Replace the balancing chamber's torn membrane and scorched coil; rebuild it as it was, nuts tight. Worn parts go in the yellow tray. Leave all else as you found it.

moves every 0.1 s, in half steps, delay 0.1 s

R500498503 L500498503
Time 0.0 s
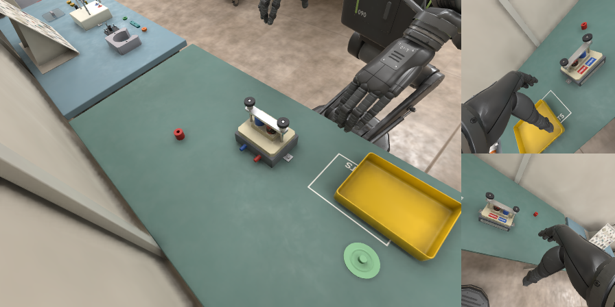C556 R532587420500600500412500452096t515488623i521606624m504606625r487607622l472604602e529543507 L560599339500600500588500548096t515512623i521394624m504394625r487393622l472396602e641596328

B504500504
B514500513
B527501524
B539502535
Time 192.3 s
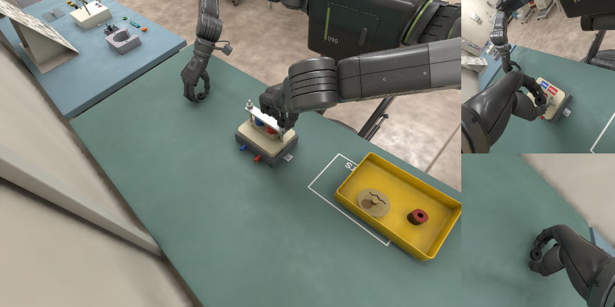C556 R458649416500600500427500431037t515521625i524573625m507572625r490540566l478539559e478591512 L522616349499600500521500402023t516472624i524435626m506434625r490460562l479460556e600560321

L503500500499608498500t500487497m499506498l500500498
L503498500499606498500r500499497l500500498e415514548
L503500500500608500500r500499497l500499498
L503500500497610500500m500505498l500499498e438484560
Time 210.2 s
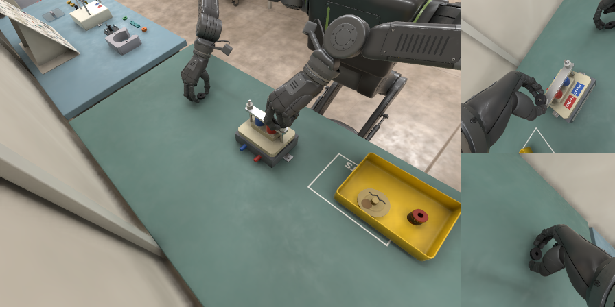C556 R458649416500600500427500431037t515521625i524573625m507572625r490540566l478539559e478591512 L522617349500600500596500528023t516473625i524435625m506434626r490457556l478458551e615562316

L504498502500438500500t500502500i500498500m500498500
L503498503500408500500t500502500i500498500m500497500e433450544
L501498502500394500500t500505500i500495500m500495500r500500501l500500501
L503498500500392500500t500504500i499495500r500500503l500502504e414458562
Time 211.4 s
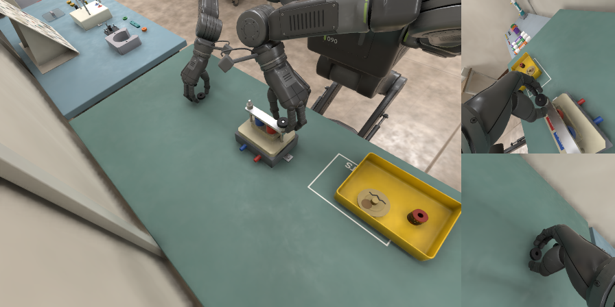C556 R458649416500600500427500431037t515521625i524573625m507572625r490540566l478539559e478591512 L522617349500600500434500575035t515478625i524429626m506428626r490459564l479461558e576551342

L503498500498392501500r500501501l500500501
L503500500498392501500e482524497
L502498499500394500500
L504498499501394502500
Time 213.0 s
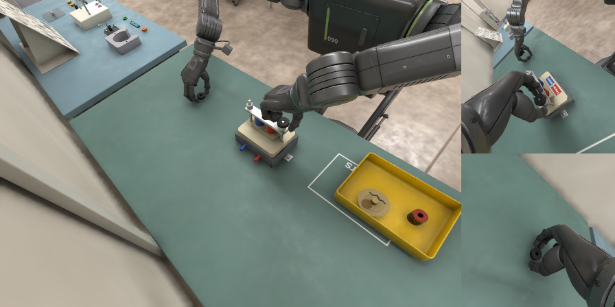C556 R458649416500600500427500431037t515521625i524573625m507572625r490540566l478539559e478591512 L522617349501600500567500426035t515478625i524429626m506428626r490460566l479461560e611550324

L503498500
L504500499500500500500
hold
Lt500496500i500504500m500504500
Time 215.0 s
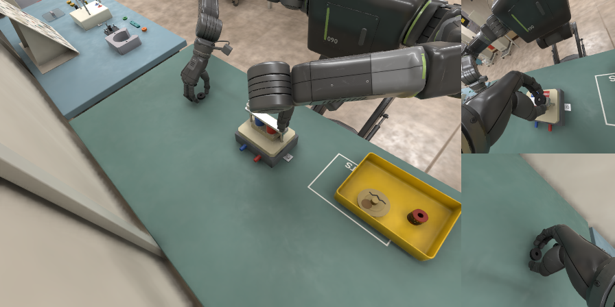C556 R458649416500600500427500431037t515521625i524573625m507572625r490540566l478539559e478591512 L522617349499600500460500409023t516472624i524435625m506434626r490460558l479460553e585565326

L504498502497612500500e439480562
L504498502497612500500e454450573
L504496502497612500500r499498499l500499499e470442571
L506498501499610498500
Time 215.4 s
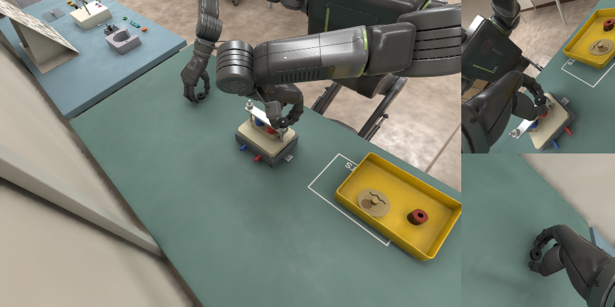C556 R458649416500600500427500431037t515521625i524573625m507572625r490540566l478539559e478591512 L522618349499600501406500467023t516472624i524435625m506434626r490459556l479459552e573561338

L504498499499612498500e503470523
L504498499497614500500
L506498501498612501500
L504496499498612501500
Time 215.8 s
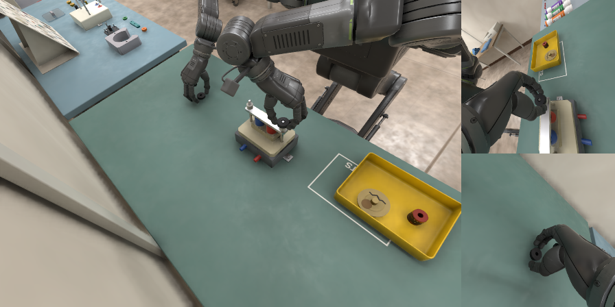C556 R458649416500600500427500431037t515521625i524573625m507572625r490540566l478539559e478591512 L522618349501600501411500546023t517473624i524435625m506435625r490457556l478458551e573554344

L504498499498612501500e549472478
L504498499498612501500t498487497
L504498499498612501500
L504498499501612502500
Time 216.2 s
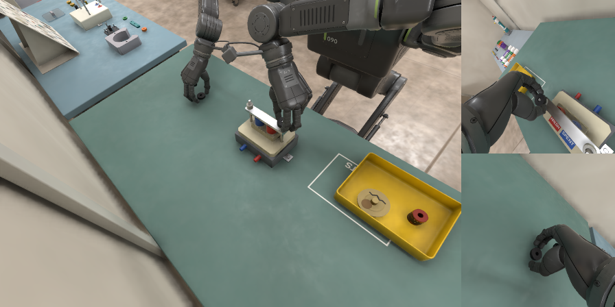C556 R458649416500600500427500431037t515521625i524573625m507572625r490540566l478539559e478591512 L522618349501600500473500596023t517473624i524435625m506435625r490457556l478458551e582549339

L504498499501612502500e583508444
L506498501500612503500
L506498501500614503500
L506498501501612502500t498486496
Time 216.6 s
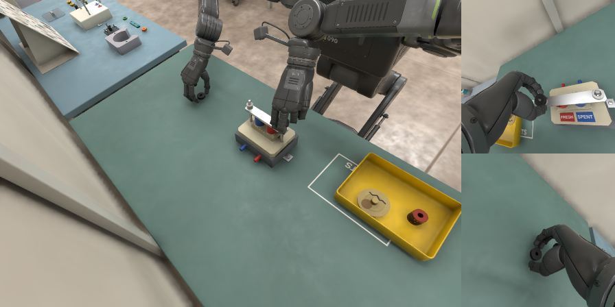C556 R458649416500600499427500431037t515521625i524573625m507572625r490540566l478539559e478591512 L522618349501600500551500586023t516473625i524435625m506435626r490457556l478458551e599551327

L504498499500596503500e573544457
L504498499500574503500
L504496499500544503500
hold
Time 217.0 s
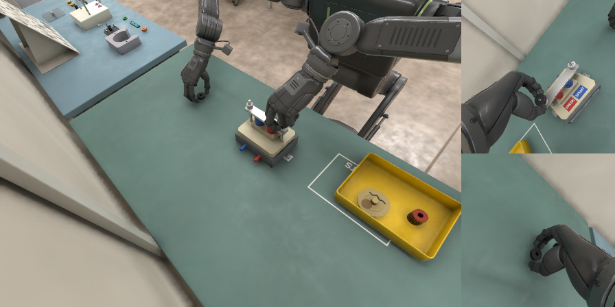C556 R458649416500600500427500431037t515521625i524573625m507572625r490540566l478539559e478591512 L522618349501600499594500534022t516472624i524435625m506434626r490457556l478458551e613560317

hold
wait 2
Rt500503500i500499500m500498500 Lt498489497i499505499m500505498
Rt500506500i500496500m500495500 Lt499495499i500502500m500502499
Lt500501500i500499500m500499500
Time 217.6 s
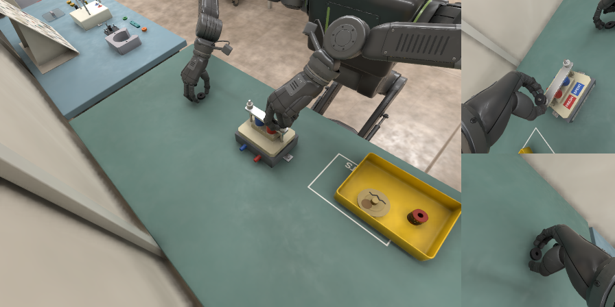C556 R458649416500600500427500431036t515521625i524573625m507572625r490540566l478539559e478591512 L522618349500600499596500527023t516472624i524435625m506434626r490457556l478458551e615561316

Rt500505500i500496500m500495500 Lt500501500m500499500
Rt500505500i500496500m500495500 L503486500t500502500i500498500m500499500
Rt500500499i500496500m499500500 L503474500t499502500i500498500m500498500
Ri500496500 L506464498500500500500t500504500i500496500m500495500
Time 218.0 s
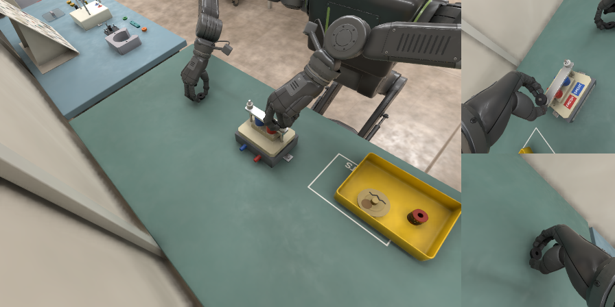C556 R458649416500600500427500431026t515526625i524567625m507567626r490540566l478539559e478591512 L522617349500600500596500528027t516474625i524433626m507433626r490457556l478458551e615561317

Ri500496500 L512464493500498500500t499503500m500496500r500501502l500501501
Rt500501500i499500500m500499500 L527472476500494500500r500502506l501502505
R503496500t500508499i499498499m500496499r500500499l501500499 L542484456500490500500i499499500r500501505l500502504
R504484499t501511498i499497499m500495498r500500497l501500497 L555492438500482500500r501503504l501502504
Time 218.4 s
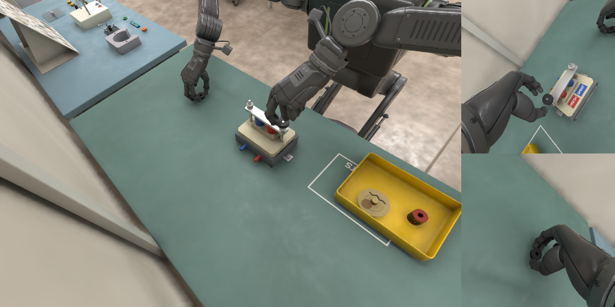C556 R458649416500600499427500431026t515525624i524564625m506568625r490540566l478539559e478591512 L524610347500600500596500530034t515478625i524429626m507428626r490458558l478460553e619560317

R508470494t501511498i499496499m500495498 L563496429500476500500r500502504l501501503e572516494
R522456480500498500500t501512497i499494499m500494498r500500497l501500497 L566500426500472500500e573516498
R540446463502494499500t501514496i499493498m500493498r500500497l501501497e484468464 L566502426500470500500r500500502e571520499
R556436445502488499500t501513496 L566504426500468500500r500499501l500500502e562524501
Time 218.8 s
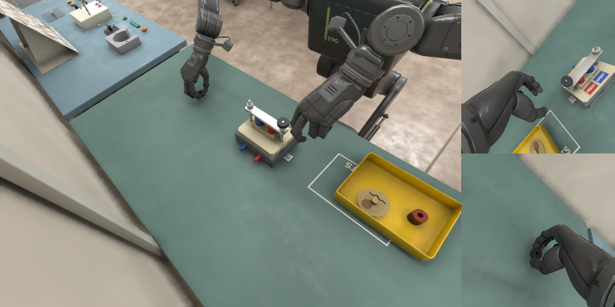C556 R460644414500600499428500431023t515528624i523565625m506566625r490540563l479539556e477589511 L537609332500600500590500544034t515478625i523429626m507428626r490461564l479461557e634563315

R563434434500482500500t501514497i499492498m500492498r500500497l500500498 L566504426500468500500r500499501e561526502
R569434429500476500500t501514496l500500498 L562506430500472500500r500499501e555526505
R570436431500474500500r500501497l500500498 L555504441499480498500
R569440432500470500500 L540502457499486498500r500500501
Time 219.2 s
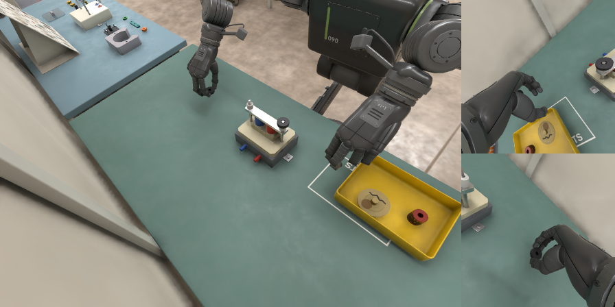C556 R472631401500600500437500422022t515528624i524564625m506566625r491540559l479540553e473580498 L550611317499600500577500563034t515478625i523429626m507428626r490460565l479461559e647569316

R569442432500468500500 L524500476500492500500
R570442431500470500500r499501499l500501499e500452426 L510500490500496500500
R569444429500472500500e504454419
R570452428499476498500e507460420 L501498502
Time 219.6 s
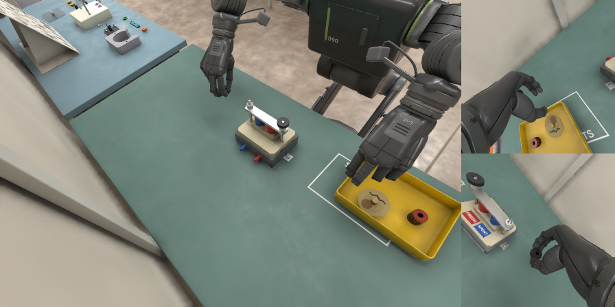C556 R487619386500600501456501410022t515528624i524564625m506566626r490541557l479540552e471570483 L556612310500600500573500569034t515478625i523429626m507428626r490460566l479461559e653572316

R567462433497480500500r500501499l500501499e511466424
R552478450497486500500t501515496m500492497
R535496470500492500500r500502499
R514504489
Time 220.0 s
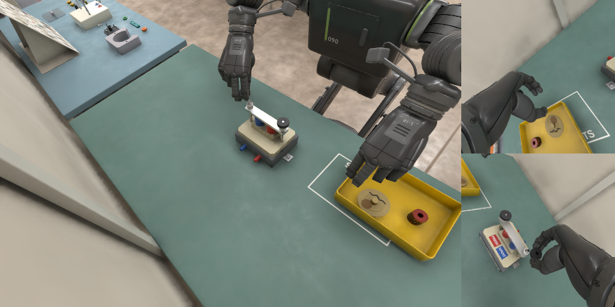C556 R501611372500600500470500405022t515528624i524564625m506566626r490542556l478541551e474563467 L556612310500600500573500569034t515478625i523429626m507428626r490460566l479461559e653572316

hold
R498498504497500500500
R500498503
hold
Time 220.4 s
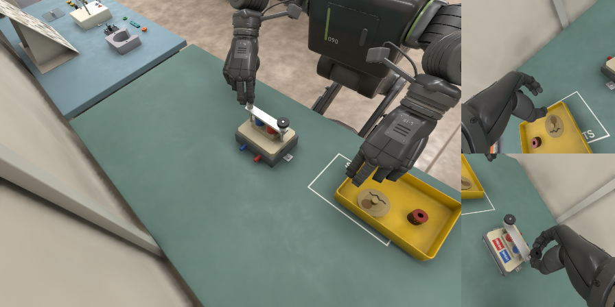C556 R503612370500600500471500404022t515528624i524564625m506566626r490543556l478542551e474563465 L556612310500600500573500569034t515478625i523429626m507428626r490460566l479461559e653572316

hold
hold
R498498504 L500496503
L498496504
hold
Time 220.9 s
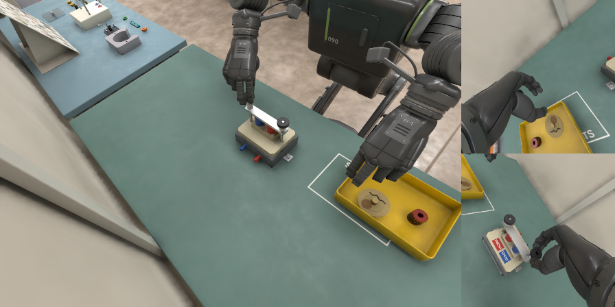C556 R502612370500600500471500404022t515528624i524564625m506566626r490543556l478542551e474563465 L556612310500600500573500569034t515478625i523429626m507428626r490460566l479461559e653572316

hold
R500498503
hold
R501500504 L500498503
R501504504
R501506504
R503508503
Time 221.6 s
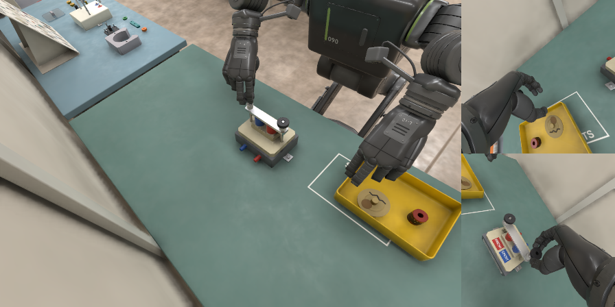C556 R502612370500600500471500404022t515528624i524564625m506566626r490543556l478542551e473563465 L556612310500600500573500569034t515478625i523429626m507428626r490460566l479461559e652572316

R503510503
R501510502
R500510503
R500510503
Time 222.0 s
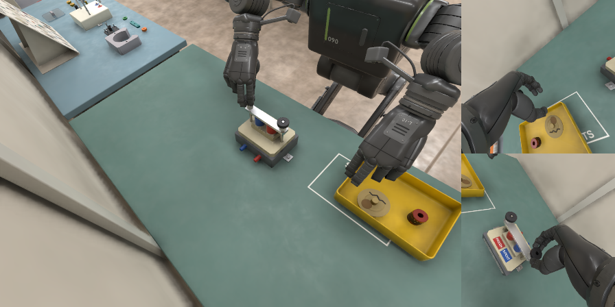C556 R502615370500600500471500404022t515528624i524564625m506566626r490543556l478542551e473565465 L556612310500600500573500569034t515478625i523429626m507428626r490460566l479461559e652572316

R500508503
hold
Rt500516496m500492497
Rt500518495i499491497m500491496
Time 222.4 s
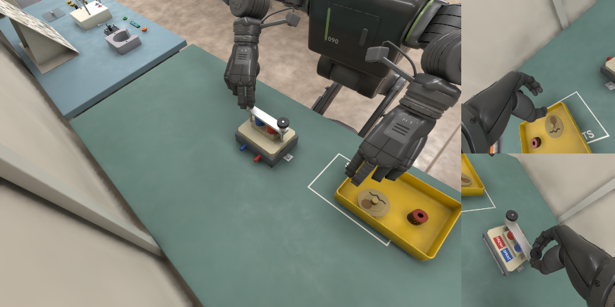C556 R503616370500600500471500404022t515528624i524564625m506565625r490543556l478542551e473565465 L556612310500600500573500569034t515478625i523429626m507428626r490460566l479461559e652572316

Rt501520494i499490497m500490496
R500500503502506499500t501518494i499492497m500491496
R500500503502516499500t500517495i499493498m500492497
R500500503500532500500t500515496m499493497
R500500503501552502500t501514496i499494498
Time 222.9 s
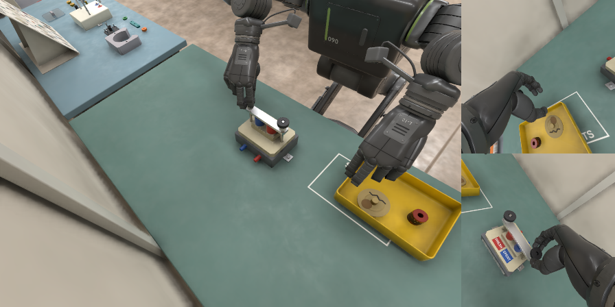C556 R503616370501600500459500409022t514528624i525564625m506566625r490543556l478542551e474563463 L556612310500600500573500569034t515478625i523429626m507428626r490460566l479461559e652572316

R500500503501574502500e530456445
R500500503500596500500t501513497m500493498
R500500503500610500500i499494499
R500500503500612500500m500494498e555462409
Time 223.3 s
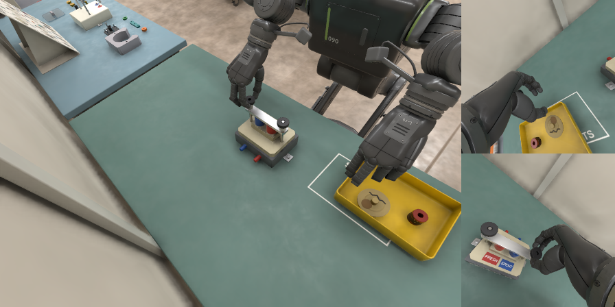C556 R503616370501600500418500443022t514528624i525564625m506566625r490543556l478542551e479556453 L556612310500600500573500569034t515478625i523429626m507428626r490460566l479461559e652572316

R501500504501614502500t502512497
R501500504501612502500
R501502504502614499500e554494423
R501500504500614500500e555490435
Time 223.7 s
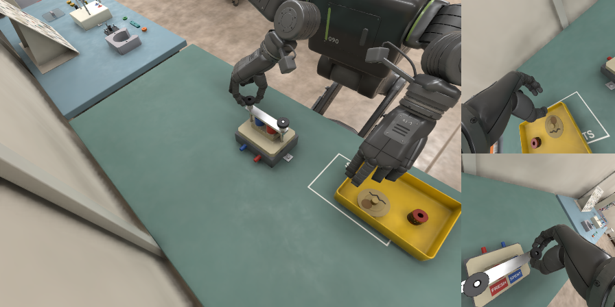C556 R502616370500600500403500522022t515528624i525564625m506566625r490543556l478542551e490551435 L556612310500600500573500569034t515478625i523429626m507428626r490460566l479461559e652572316

R501500504500612500500
R501500504499614498500e526518453
R501502504499612498500
R503500503500614500500
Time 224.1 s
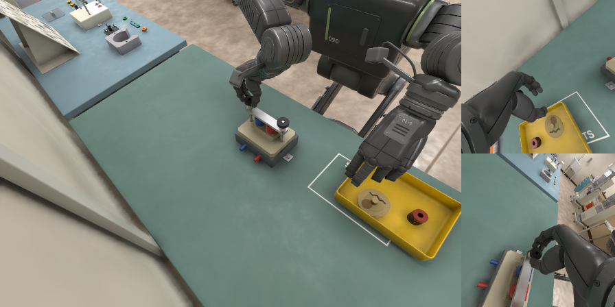C556 R502616370500600500451500587022t516528624i525564625m506565625r490543556l478542551e499552423 L556612310500600500573500569034t515478625i523429626m507428626r490460566l479461559e652572316

R503500503499614498500
R503500503499612498500
R503500503499612498500
R503500503499612498500
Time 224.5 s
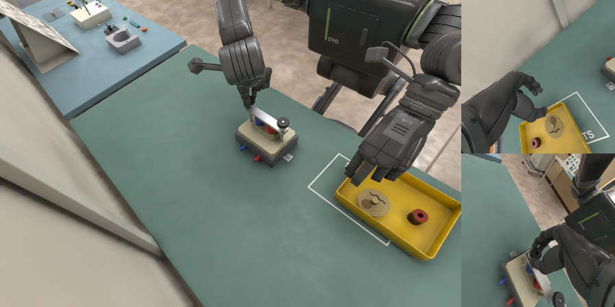C556 R502616370499600501541500591022t516527624i525564625m506565625r490543556l478542551e496558421 L556612310500600500573500569034t515478625i523429626m507428626r490460566l479461559e652572316

R503500503497612500500
R503500503497614500500i498495498m500496499e444506568
R503500503497614500500
R501500502496614498500
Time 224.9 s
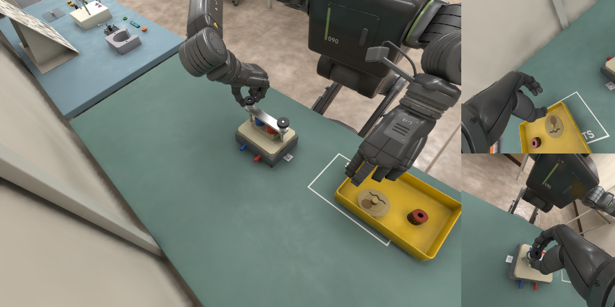C556 R502617370499600501591501541022t515527624i524563625m506564625r490543556l478542551e488558429 L556611310500600500573500569034t515478625i523429626m507428626r490460566l479461559e652572316

R501500502497614500500
R501500502497614500500
R501500502497612500500e488472597
R500500503497612500500e497472589
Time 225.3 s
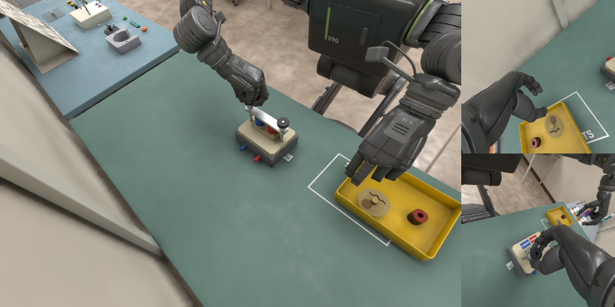C556 R502617370499600501592501460022t515527624i524563625m506565625r490543556l478542551e482553449 L556612310500600500573500569034t515478625i523429626m507428626r490460566l479461559e652572316

R500500503497588500500
R501500502497544500500
hold
hold
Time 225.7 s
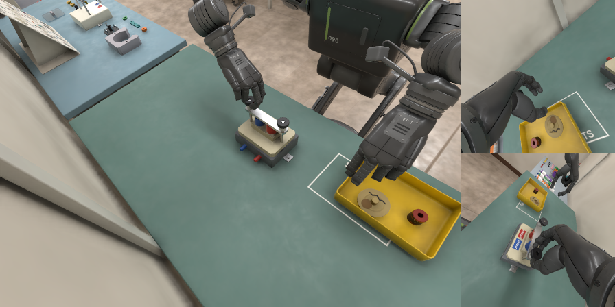C556 R503617370500600500561500421022t514527624i524563625m506565625r490543556l478542551e483547462 L556611310500600500573500569034t515478625i523429626m507428626r490460566l479461559e652572316

hold
R501498502t501507498i499497499m500498499e493510501
R500498503498496501500t499500500i500499500m500500501e488516502
R498496501498484501500t500499500i500501500m500501500e482526497
